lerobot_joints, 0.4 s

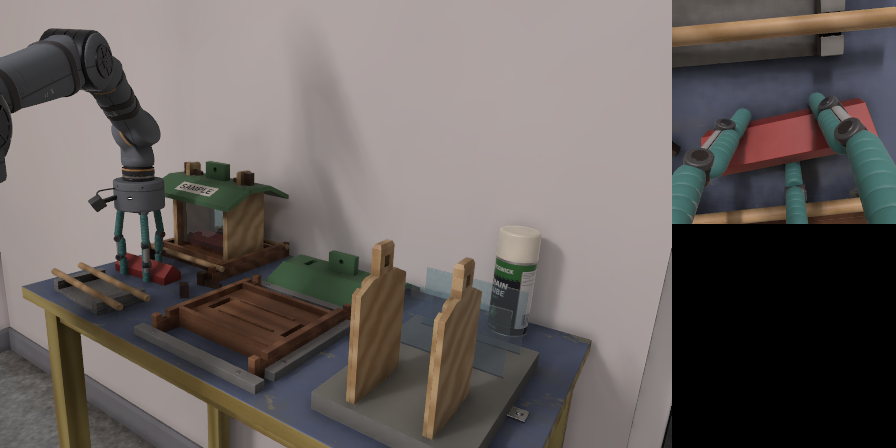R joints -2 -54 67 64 -15 58 -18, 484 397 -10, -1 0 -100, -85 52 0, 67. Torso joints 846. Base. Camera 295 -697 385, 51 82 -26, 86 -51 5
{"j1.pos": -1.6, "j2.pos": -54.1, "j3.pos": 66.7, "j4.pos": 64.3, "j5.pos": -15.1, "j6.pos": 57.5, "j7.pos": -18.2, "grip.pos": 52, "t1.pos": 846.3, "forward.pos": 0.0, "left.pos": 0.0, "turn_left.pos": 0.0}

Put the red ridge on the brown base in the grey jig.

{"j1.pos": 0.6, "j2.pos": -55.4, "j3.pos": 62.9, "j4.pos": 67.2, "j5.pos": -15.4, "j6.pos": 58.6, "j7.pos": -19.5, "grip.pos": 45, "t1.pos": 846.3, "forward.pos": 0.1, "left.pos": -0.2, "turn_left.pos": 0.0}
